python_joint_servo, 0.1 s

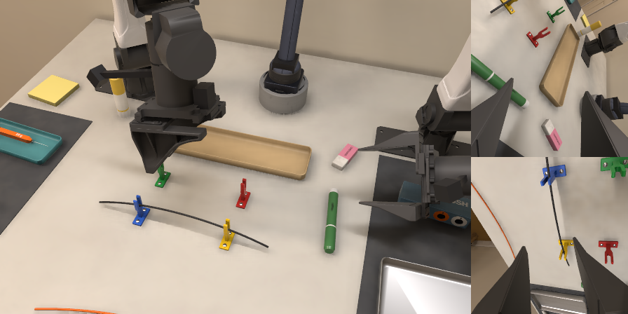R joints 41 4 100 57 95 -51, 349 -109 134, 30 16 -94, -95 0 -30, 50. L joints -17 7 139 74 29 91, 268 187 108, -4 -93 -37, -72 -23 66, 75. Camera 742 140 604, -66 -22 -72, -31 95 -1
right.servo_j([0.721, 0.066, 1.744, 0.995, 1.651, -0.884])
right.gripper.move(0.050)
left.servo_j([-0.303, 0.129, 2.422, 1.292, 0.505, 1.591])
left.gripper.move(0.075)

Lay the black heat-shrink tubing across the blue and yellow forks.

finish()
